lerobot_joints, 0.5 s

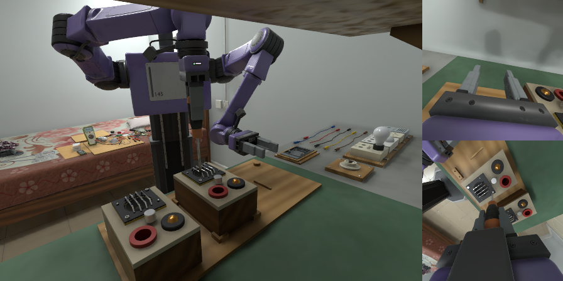R joints 111 12 79 69 -32 -112 5, 557 -21 1087, 0 0 -100, 100 -6 0, 30. L joints 111 13 27 122 -113 -132 23, 525 203 948, 94 35 -6, 35 -94 0, 54. Torso joints 760. Camera 1036 -143 1184, -90 30 -32, 32 95 -4
{"right_j1.pos": 111.0, "right_j2.pos": 12.1, "right_j3.pos": 79.2, "right_j4.pos": 68.6, "right_j5.pos": -31.8, "right_j6.pos": -112.2, "right_j7.pos": 5.1, "right_grip.pos": 32, "left_j1.pos": 110.8, "left_j2.pos": 12.5, "left_j3.pos": 26.9, "left_j4.pos": 122.1, "left_j5.pos": -113.0, "left_j6.pos": -131.9, "left_j7.pos": 23.4, "left_grip.pos": 57, "t1.pos": 760.2}

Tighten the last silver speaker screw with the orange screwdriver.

{"right_j1.pos": 113.2, "right_j2.pos": 13.6, "right_j3.pos": 83.6, "right_j4.pos": 80.5, "right_j5.pos": -30.0, "right_j6.pos": -113.6, "right_j7.pos": -0.5, "right_grip.pos": 0, "left_j1.pos": 110.7, "left_j2.pos": 12.5, "left_j3.pos": 26.9, "left_j4.pos": 122.0, "left_j5.pos": -113.0, "left_j6.pos": -131.9, "left_j7.pos": 23.4, "left_grip.pos": 57, "t1.pos": 760.5}
